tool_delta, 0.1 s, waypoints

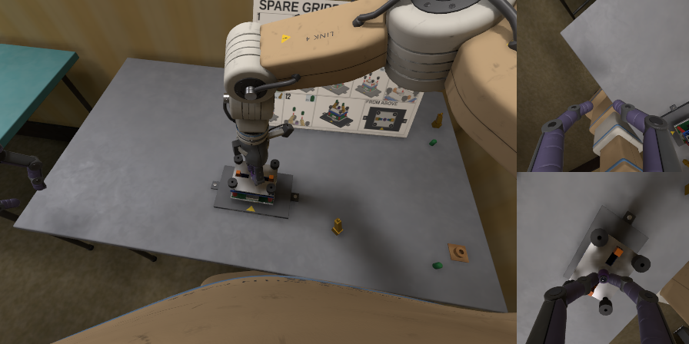R -11 512 293, -1 100 0, 35 0 -94, 10, tips 0 -13 144, 0 14 145. L -419 401 187, 0 100 0, 67 0 74, 29, tips 0 23 146, 0 -22 146. Base. Head -5 60. Camera 619, 0 87 50, 100 0 0

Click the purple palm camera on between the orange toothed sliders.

R500500497499500498490t500523488i500466480 L500500500500500500501t500500500i500500500 B500500500 E498500
